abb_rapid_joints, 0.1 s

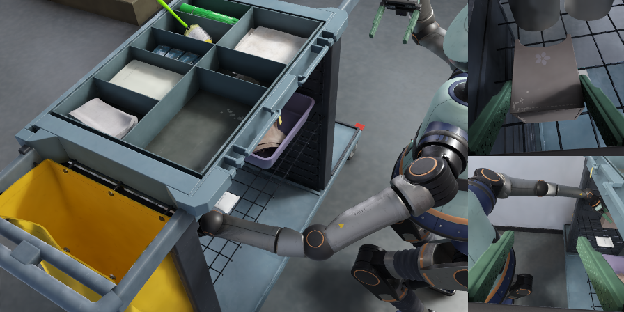R joints 65 45 -5 119 -51 89 -5, 289 -126 1116, -4 93 -37, 100 2 -5, 80. L joints 58 49 -54 47 -96 34 -21, 684 483 724, 77 -5 -64, -8 -100 -1, 79. Torso joints 185. Camera 5 993 1904, 42 -52 -74, -85 -52 -11
T_ROB_R: MoveAbsJ [64.6,44.9,-5.4,118.7,-50.8,88.7,-4.8], vmax, fine, tool0;
T_ROB_R: g_MoveTo 80.0;
T_ROB_L: MoveAbsJ [57.7,48.7,-54.4,46.9,-96.5,34.0,-20.6], vmax, fine, tool0;
T_ROB_L: g_MoveTo 78.8;
Set_torso [184.7];

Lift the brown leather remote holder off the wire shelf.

T_ROB_R: MoveAbsJ [64.5,44.9,-5.3,118.8,-50.7,88.6,-4.7], vmax, fine, tool0;
T_ROB_L: MoveAbsJ [58.4,50.5,-55.7,50.6,-99.8,34.5,-14.6], vmax, fine, tool0;
T_ROB_L: g_MoveTo 66.0;
